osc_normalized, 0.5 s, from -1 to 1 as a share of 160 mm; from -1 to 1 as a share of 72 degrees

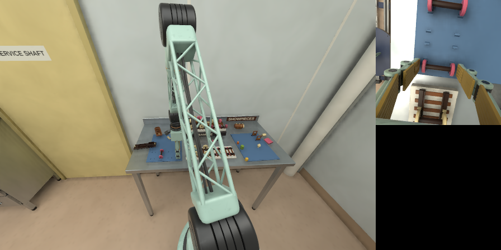R 509 -395 941, 0 0 -100, 62 -78 0, 92. Base. Camera 31 138 1691, 48 -67 -57, -81 -58 0

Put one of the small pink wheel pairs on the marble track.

[0.000, 0.000, 0.000, 0.000, 0.000, 0.007, 0.22, 0.000, 0.000, 0.000]
